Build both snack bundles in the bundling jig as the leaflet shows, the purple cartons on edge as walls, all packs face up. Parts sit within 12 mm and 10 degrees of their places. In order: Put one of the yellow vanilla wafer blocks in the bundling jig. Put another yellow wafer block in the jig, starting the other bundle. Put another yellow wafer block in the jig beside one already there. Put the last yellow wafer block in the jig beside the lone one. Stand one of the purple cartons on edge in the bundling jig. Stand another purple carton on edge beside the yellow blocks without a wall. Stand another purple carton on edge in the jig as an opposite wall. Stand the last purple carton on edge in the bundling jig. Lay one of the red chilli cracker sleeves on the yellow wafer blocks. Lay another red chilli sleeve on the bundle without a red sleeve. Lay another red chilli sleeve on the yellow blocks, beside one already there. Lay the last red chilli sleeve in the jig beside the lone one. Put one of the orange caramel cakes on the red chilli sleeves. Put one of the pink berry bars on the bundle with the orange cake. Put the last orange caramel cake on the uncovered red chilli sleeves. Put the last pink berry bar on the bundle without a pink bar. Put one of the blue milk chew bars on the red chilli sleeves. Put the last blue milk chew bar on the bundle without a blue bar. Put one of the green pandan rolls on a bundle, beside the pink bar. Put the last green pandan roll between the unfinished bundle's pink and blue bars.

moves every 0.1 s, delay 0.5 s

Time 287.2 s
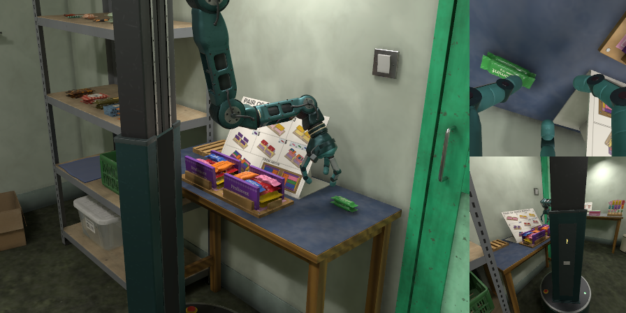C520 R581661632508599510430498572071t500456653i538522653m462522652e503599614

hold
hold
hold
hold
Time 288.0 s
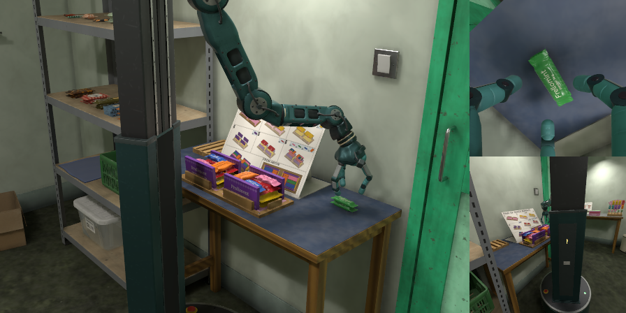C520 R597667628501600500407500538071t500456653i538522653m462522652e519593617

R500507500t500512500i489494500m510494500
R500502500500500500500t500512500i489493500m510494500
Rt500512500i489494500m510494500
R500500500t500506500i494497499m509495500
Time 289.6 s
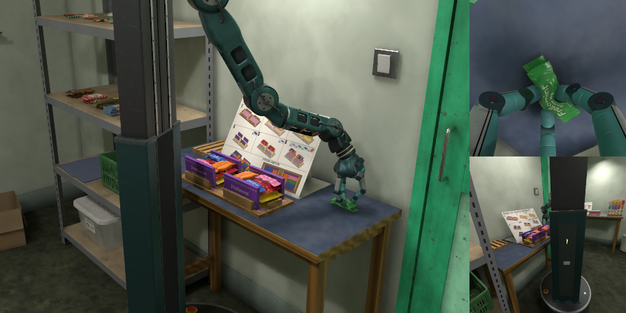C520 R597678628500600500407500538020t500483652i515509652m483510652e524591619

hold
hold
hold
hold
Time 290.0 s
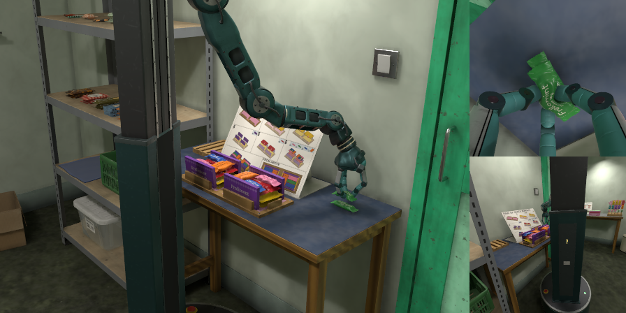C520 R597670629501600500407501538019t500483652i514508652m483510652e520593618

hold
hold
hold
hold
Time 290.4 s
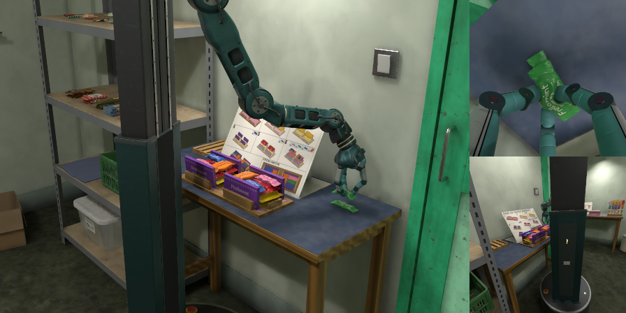C520 R597670629500600500407500538018t500483652i514508652m484509652e520593618

R492493501
R481485502500499500500
R464480504
R450478506500498500500
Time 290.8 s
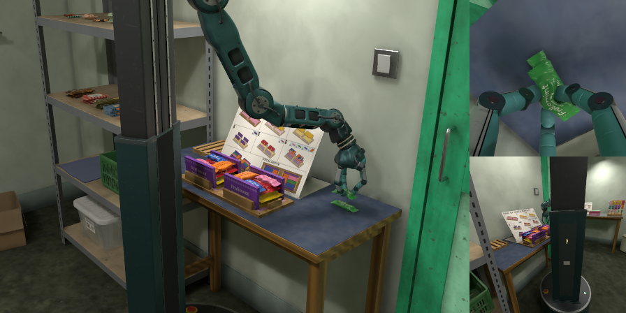C520 R597670629500600500407500538018t500483652i514508652m484509652e520593618

R441479507
R439481507500498501500
R438484507500498501500
R437486508500498501500
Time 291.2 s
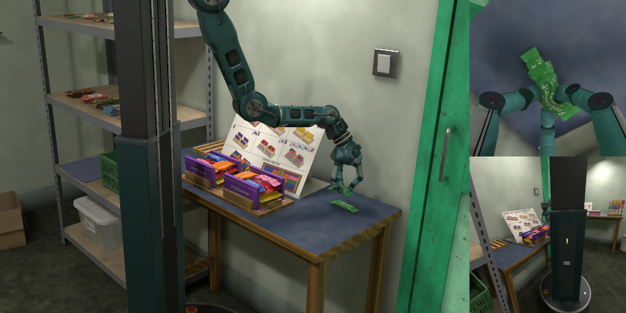C520 R590665629501600500407501537018t500483652i514508652m484509652e511596616

R437489508500498501500
R437491507500497501500
R439493507
R445496506501498501500
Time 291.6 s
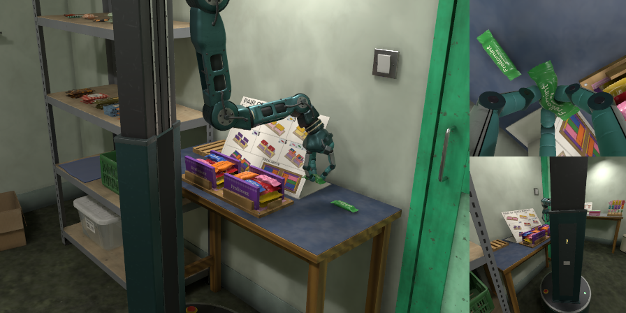C520 R565656632501600500406501534018t500483652i514508652m484509652e489601609

R460504504
R475512502
R489517502
R496520501
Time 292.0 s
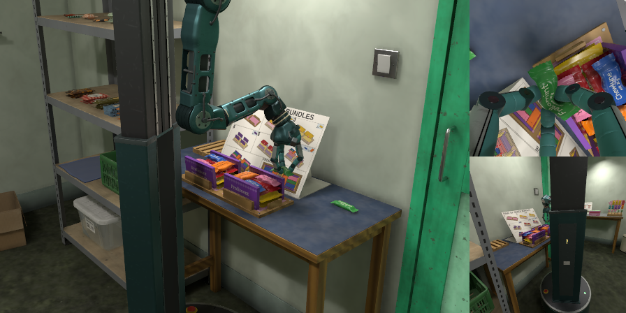C520 R539652635501600499405502531018t500483652i514508652m484509652e473599596

R500520501500500501500
R500518500
R500510500
hold
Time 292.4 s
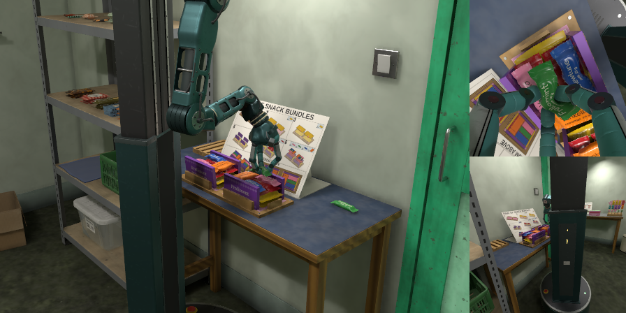C520 R527655636501600500405501530018t500483652i514508652m484509652e471597588

R500501500
hold
hold
hold
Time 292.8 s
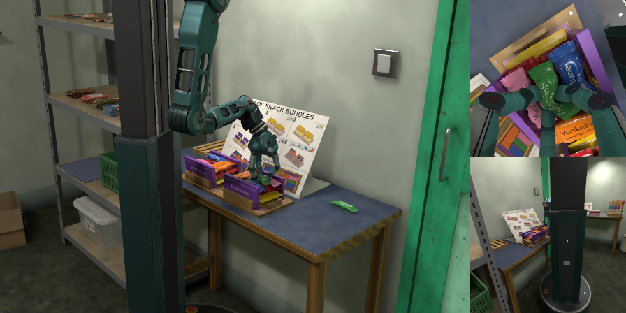C520 R527662636500600500405500530018t500483652i514508652m484509651e471597589

hold
R501499501
Rt500498500i501501500m498501500
R501499501t500493501i506504501m494503501
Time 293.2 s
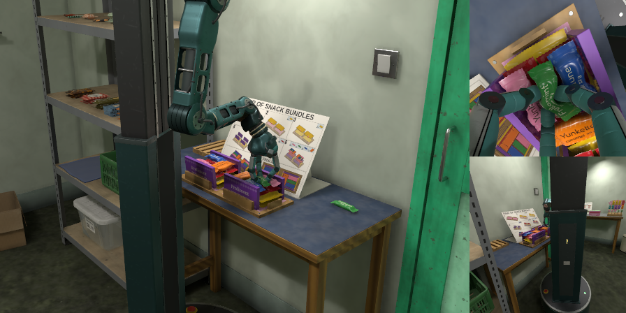C520 R527663636500600500405500530018t500483652i514508652m484509651e471597589

Rt500489501i510506501m492505501
Rt500490500i509505500
Rt500492500i506504500m494504501
Rt500495500
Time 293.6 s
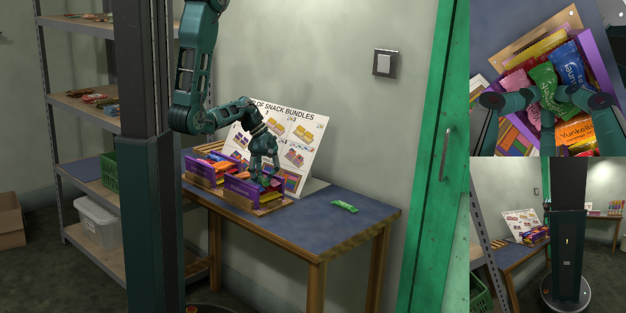C520 R527662636500600500405500530018t500483652i514508652m484509651e471598589

Rt500496500i503501500m496502500
hold
hold
Rt500501500i498499500m502499500
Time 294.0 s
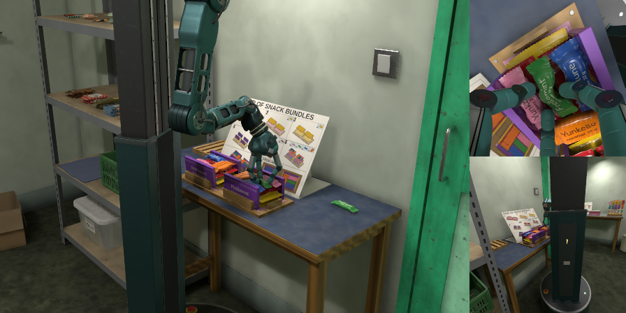C520 R527662636500600500405500530036t500473652i523513652m477513652e471598589

Rt500502500m503498500
hold
hold
Rt500501500i499499500m502499500
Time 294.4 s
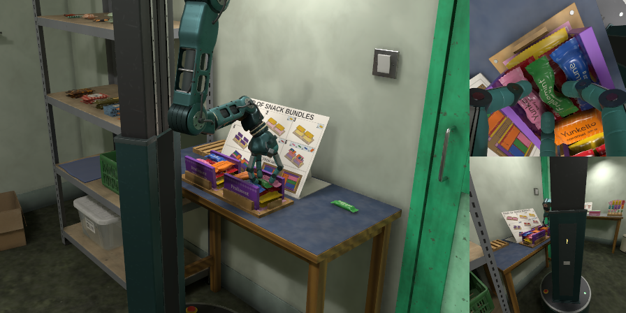C520 R527662636500600500405500530044t500469652i525514652m473515652e471598589

hold
hold
Rt500501500
hold
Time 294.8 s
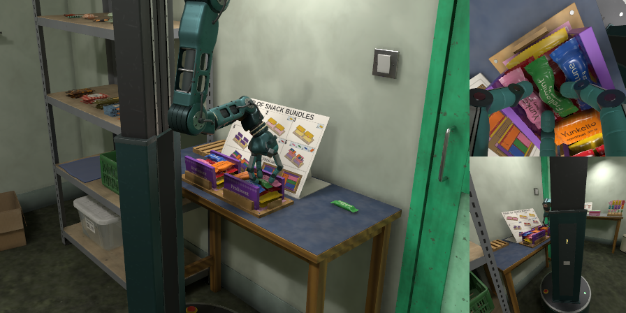C520 R527662636500600500405500530039t500471652i523513652m476514652e471598589

hold
hold
hold
hold
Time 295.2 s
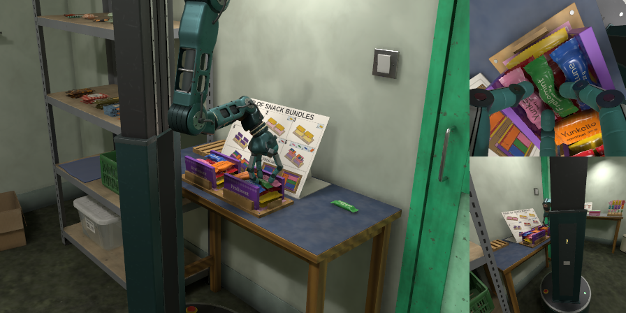C520 R527662636500600500405500530037t500471652i522513652m477513652e471598589

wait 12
R500489500t500499500i501500500m499500500
R501480500t500495501i505503501m495503501
R508479498t500488501i512507501m489507501
R518485497t500485500i515509500m485508500
R534494495500501500500i512507500
R548501492
R557506489500502500500
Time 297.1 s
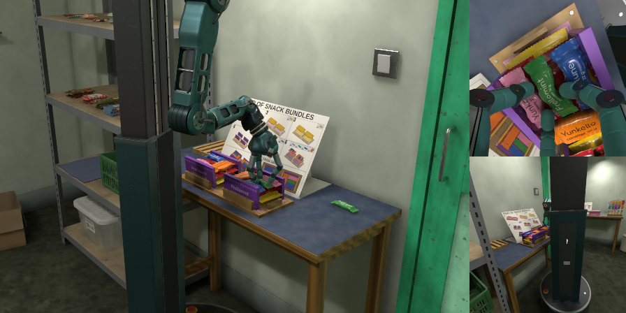C520 R527659636500600500405500530037t500472652i522513652m477513652e471598589

R561508488501502500500
R562510488501502499500
R562512488500502499500
R562515491500502499500
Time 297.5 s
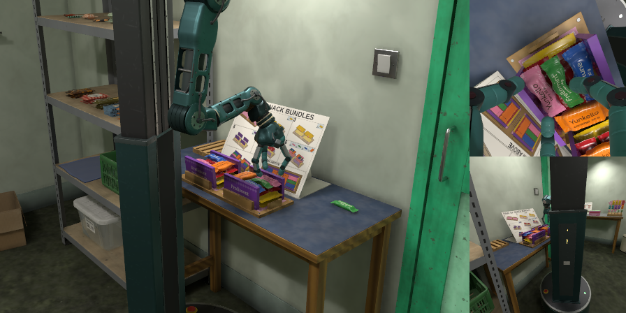C520 R535654635500600500405500531066t500458652i536521653m464521653e472599594

R561518494500502499500
R558521498499502499500
R554522500498502499500
R542518501
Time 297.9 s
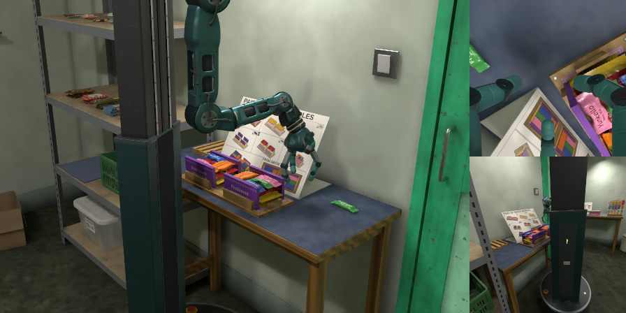C520 R562658630499600502406499533071t500456652i538522653m462522652e488601609

R528512501499501499500
R513506501
R504502501
hold
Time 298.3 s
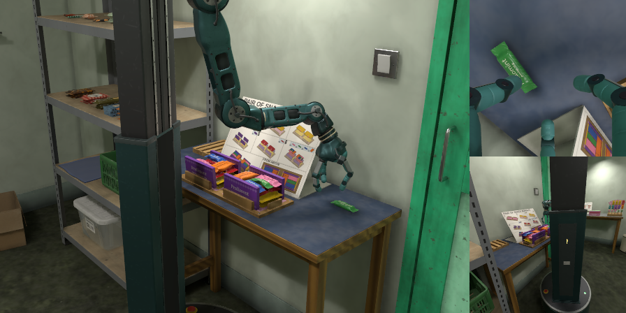C520 R584665628499600501407499536071t500456652i538522653m462522652e505598614

R499500501
hold
hold
R502516501500499500500t500505500i495497500m505497500
